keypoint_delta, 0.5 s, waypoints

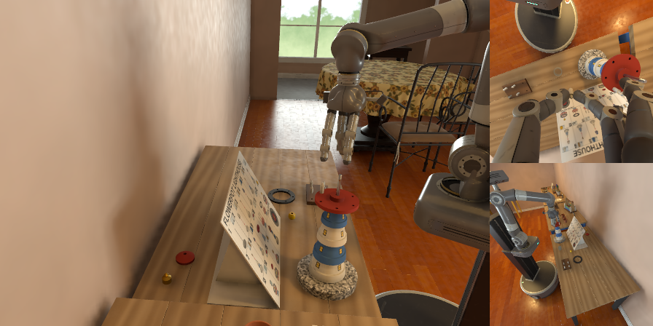R 285 404 954, 3 99 -10, -46 -8 -89, 5, tips 0 -15 175, 30 95 176, 0 13 177, -30 95 176. Base. Camera 759, 0 43 90, 100 -1 0

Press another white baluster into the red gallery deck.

R502501392488500501503501506t500512495i500500500m500482492r500500500 B500500500
